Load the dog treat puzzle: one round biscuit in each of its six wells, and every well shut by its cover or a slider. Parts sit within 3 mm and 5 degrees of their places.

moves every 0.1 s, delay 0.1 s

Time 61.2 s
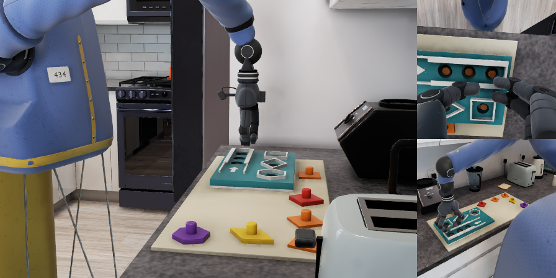C511 R530578623500600500517500599022t500477659i515521660m485521660e481451533

R537492463e493500483
R537496463501500499500e496504486
R537499463501500499500e498506489
R536501463501500499500e500508491
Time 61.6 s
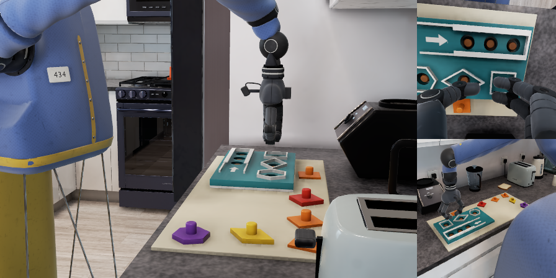C511 R546574607500600503517497599022t500477659i515521660m485521660e478451526

R536504465501500499500e502510494
R534509466e504513496
R527512473500500499500e505515497
R517514483e505514498
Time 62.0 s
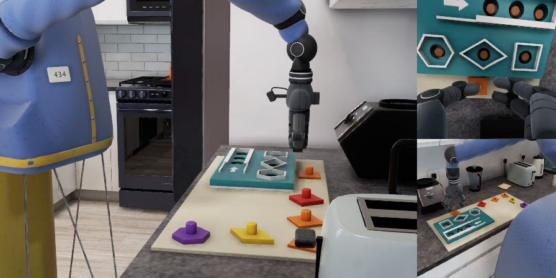C511 R561576591500600505517495598022t500477659i515521660m485521660e478454523

R508512492e504511499
R503508498e503507500
R501503501
hold
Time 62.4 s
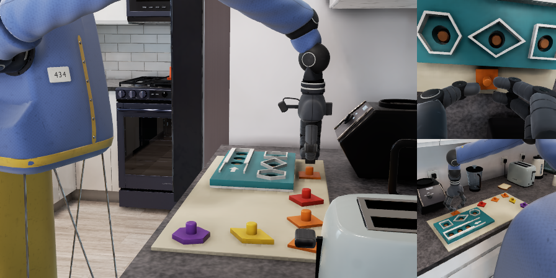C511 R566582586500600506517494598022t500477659i515521660m485521660e480458522

hold
hold
R499505502t500501500
R499510503
R499514502
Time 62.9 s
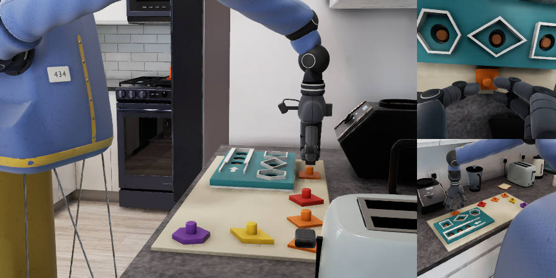C511 R566584586501600505517495598022t500477659i515521660m485521660e480460522

R499514502
R499510501
hold
R499500501
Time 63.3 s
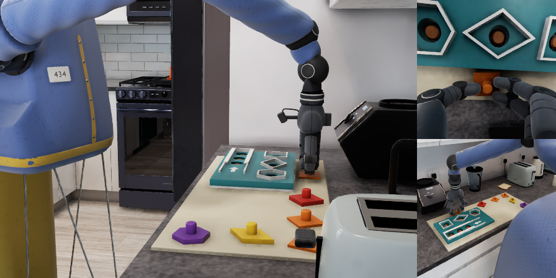C511 R566589586501600505517495598021t500478659i515521660m485521660e481463522

hold
hold
hold
Rt500505500i500495500m500495500
hold
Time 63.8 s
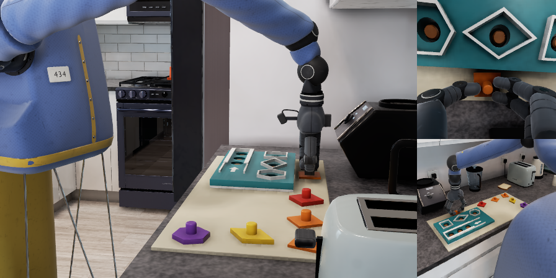C511 R566589586501600505517495598020t500479659i515521660m485521660e481463522

Ri500495500m500495500
Rt500503500i500495500m500495500
Rt500503500i500495500m500496500
Rt500498500i500499500m500499500
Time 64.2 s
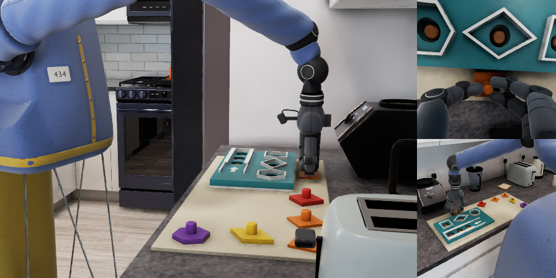C511 R566589586501600505517495598010t500483659i515515660m485516660e481463522

Rt500500499i500500499m500499499
Rt500502497i500499498m500498498
R500494501
R500486502t500504498i500497499m500496499
R499476502500500499500m500497499
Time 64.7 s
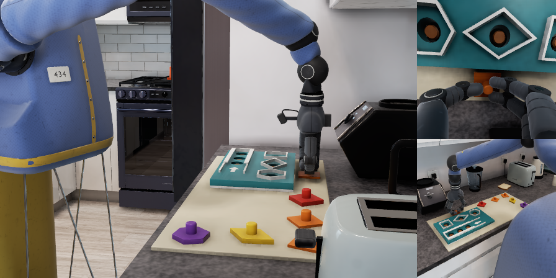C511 R566588586501600505517495598009t500483657i515514659m485515660e481462522

R496468501501501498500e490482495
R485466501501501497500m500497499
R468472500500501497500t500503499
R454481500500502497500
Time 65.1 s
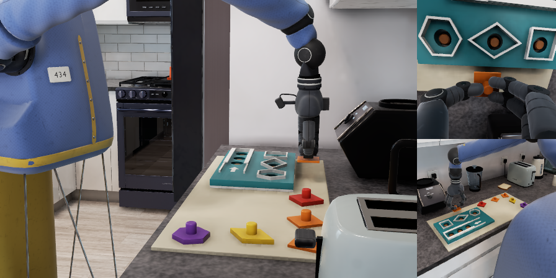C511 R564577586504600506518493598008t500484657i515513659m485514660e476455519

R446488500500502498500t500504499i500497499m500496498e474489467
R443495500500502498500m500495498e475492468
R443500500500502498500t500505498e476496469
R444504500501502499500e479500472
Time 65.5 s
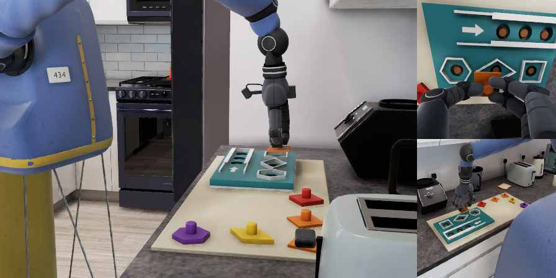C511 R543571586509599506520493598007t500484658i515513659m485514660e465449505

R446509501501502499500i500496498m500494497e482504474
R456514501e488507480
R471517501500501500500
R485515502
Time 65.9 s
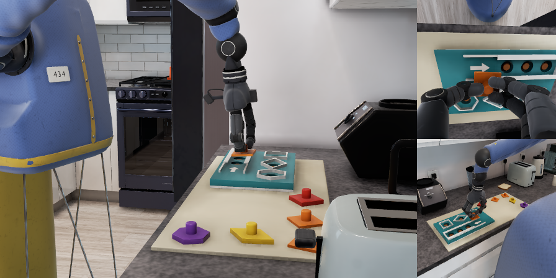C511 R521575585512599506522491597007t500484658i515512659m485514660e457449495

R495509502t500503499i500498499m500495498
R499504501
R500501501
hold
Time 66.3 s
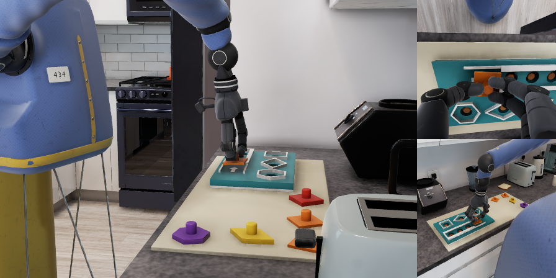C511 R517580585512599506523491597007t500484658i515512659m485514660e458452493

hold
hold
hold
R498501501500496499500
R497502500499492498500
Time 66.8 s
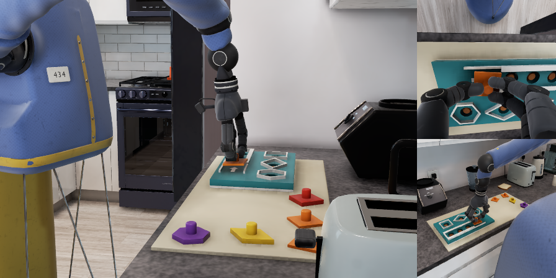C511 R517580585512599506522491597007t500484658i515512659m485514660e458452493

R497503500499493498500
R499503501
R498503502
R497501502
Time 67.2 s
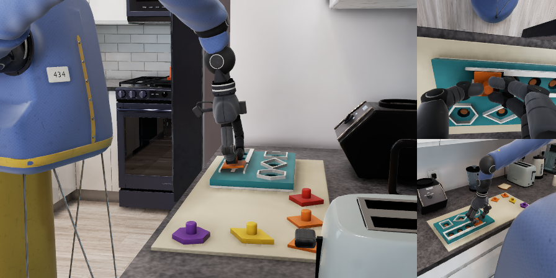C511 R516582585514599506515492599007t500484658i515512659m485514660e458453492

R498501501501500502500
R499502501501500504500
R500503501501500507500
R501503501501500508500t500504498i500497499m500494497
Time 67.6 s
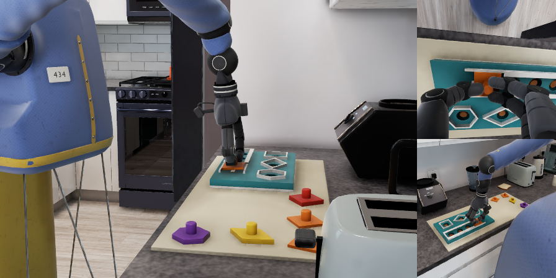C511 R516583585510599508515491598007t500484658i515512659m485514660e458454492

hold
Rt500505498
hold
Rt500503499i500498499m500495497
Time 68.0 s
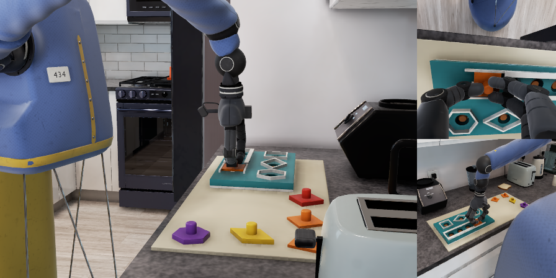C511 R517583584504600508516491598006t500484658i515512659m485514660e459455493

R500499502i500497499
R500499506t500504499
R501499512e506499508
R503500520t500503499i500498499
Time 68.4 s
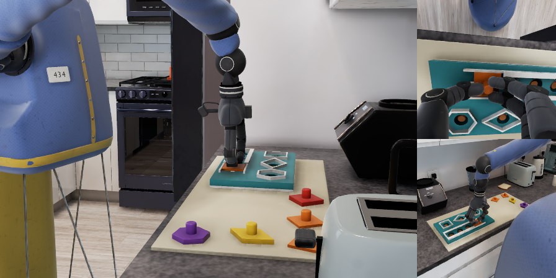C511 R517583586504600508516491598006t500484658i515512659m485514660e460455493

R504499527
R504499528
R504500526500500500500
R502499519
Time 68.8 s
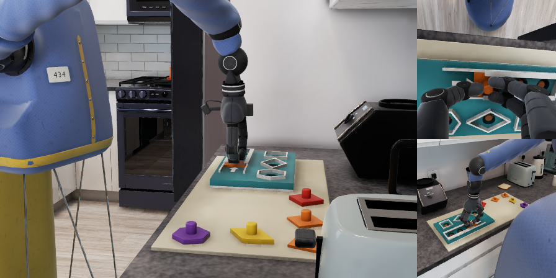C511 R519583596504600508516491598007t500484658i515512659m485514660e465455501

R501499513t500504498i500497498
R500500507m500494497e503500504
hold
R499499502
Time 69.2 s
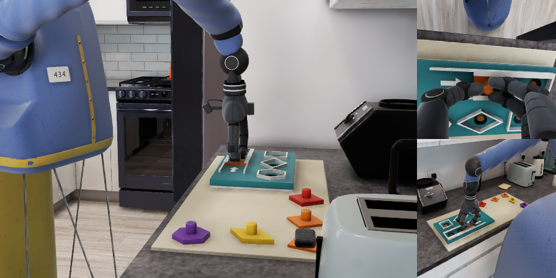C511 R519584600504600508516491598006t500484658i515512659m485514660e468455505

hold
Rt500505498
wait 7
Ri500497499
Rt500502499i500499499m500497498
Rt500499500i500501500m500501500
Rt500498500i500502500m500502500
Rt500497500i500503500m500503500
R500499501t500496500i500504500m500504500
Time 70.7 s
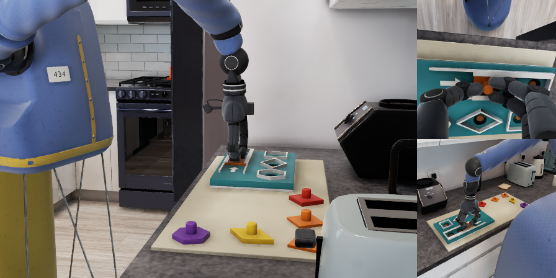C511 R519583600504600508516491598009t500482658i515513659m485515660e468455505

Rt500491500i500510500m500509500
Rt500485501i500518501m500517500
Rt500483506i500524511m500522510
Rt500480515i500524518m500523517
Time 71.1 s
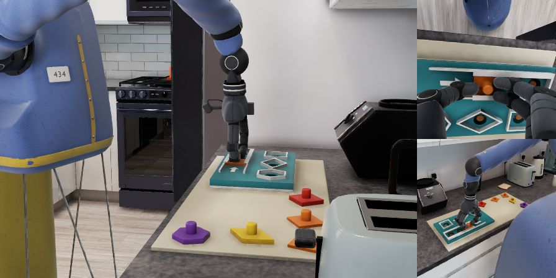C511 R519583600504600508516491598033t500471659i515526660m485527661e468455505

Rt500484516
Ri500517513
Ri500520510m500503503
Rt500494502i500525508
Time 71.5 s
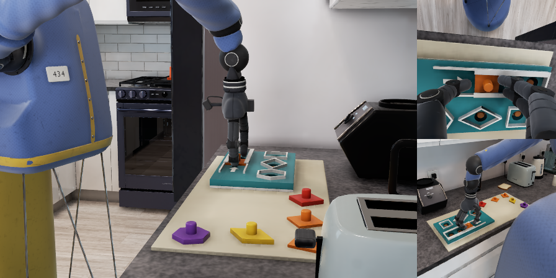C511 R519581600504600509516490598059t500458674i515532673m485547677e468454504

Rt500493501i500527507
Rt500494499i500532506
Ri500535506
Rt500492501i500519505m500497500
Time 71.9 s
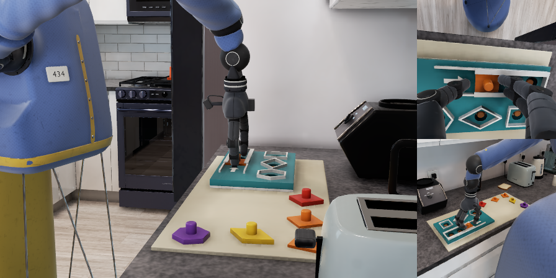C511 R519581599503599510515490598065t500453675i515533675m485548678e467454504

Rt500497502i500512504m500495500
R499506505t500499502i500519503m500500499
R499500504t500500502i500522504m500502500
R502488506499501499500i500525503
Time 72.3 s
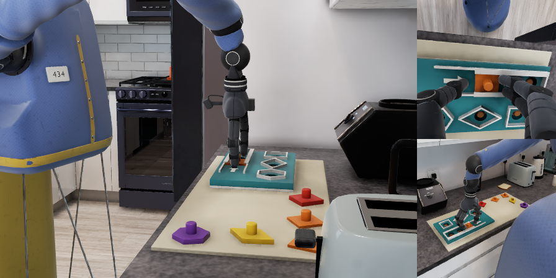C511 R519581600503600509515490598069t500450676i515536676m485546678e467454504

R507472511501501499500i500521502
R515464518503500499500i500503500e498485508
R523468526504500499500i500494500e504489515
R529478532504500500500i500491500e513498522
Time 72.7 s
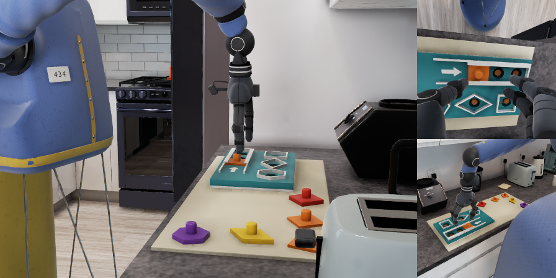C511 R524570605504599512516487598079t500451677i515557679m485548678e466449506

R533486535503500500500i500493500e518504526
R534492535504500499500e519507526
R533497536504501499500e520511527
R531503533504501499500e520515525
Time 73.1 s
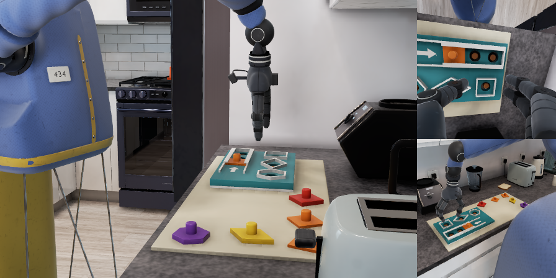C511 R540565621503598518516482597075t500451677i515549679m485548678e475450520

R529509531504500499500e519518522
R522512524503500499500
R513515516
R506513508
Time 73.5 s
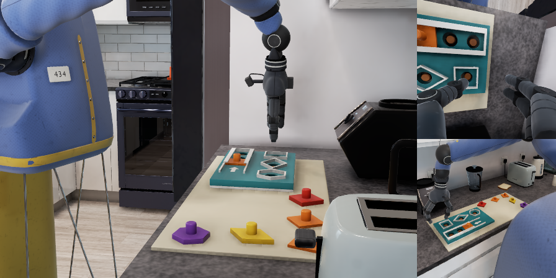C511 R549569631503598522516478596075t500451677i515548679m485548678e480455528

R502508503
R499503500
hold
R499500501
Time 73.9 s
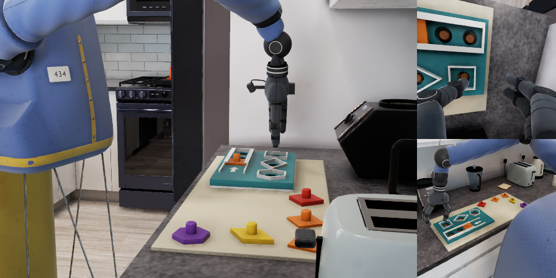C511 R550572632504598522516478596075t500451677i515548679m485548678e482458529

hold
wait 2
R500502501
R500506501
R501511502
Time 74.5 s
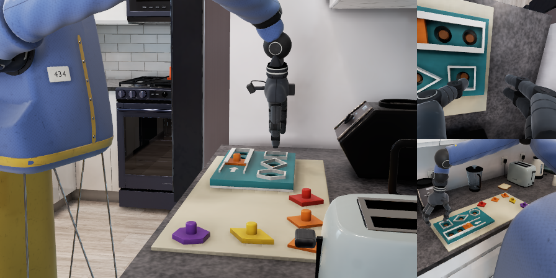C511 R550573632504597522516478596075t500451677i515548679m485548678e483458529

R501515502
R500514501
R500510501
R499506501
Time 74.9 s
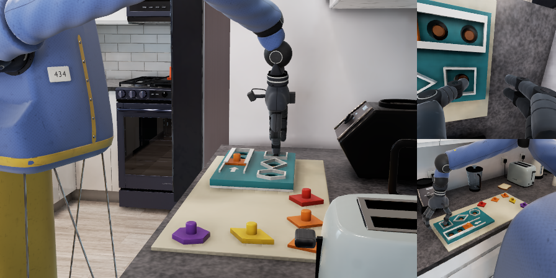C511 R551579632504597522516478596075t500451677i515548679m485548678e484462529

R499503501
hold
Rt500499500
hold
